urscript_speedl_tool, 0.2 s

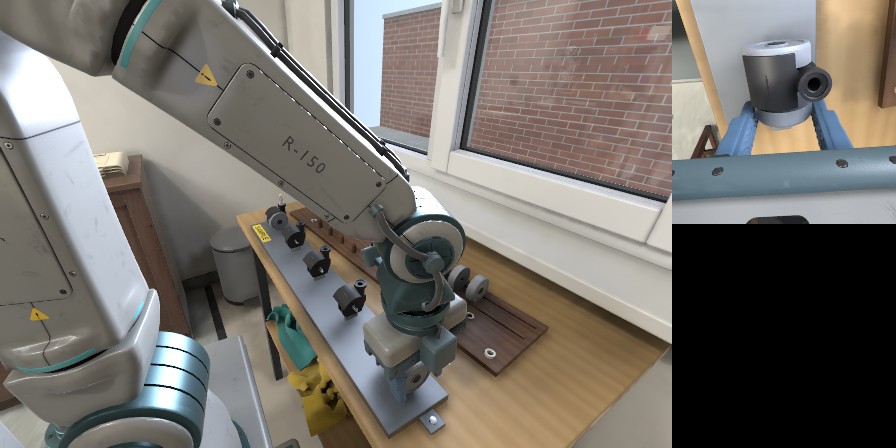R 94 361 255, 12 99 6, 87 -14 48, 49. Camera 407, -1 47 88, 100 3 0

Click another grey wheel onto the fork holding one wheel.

speedl(in_tool([0.042, -0.002, 0.000, 0.00, 0.00, 0.00]), a=5)
rq_move(172)
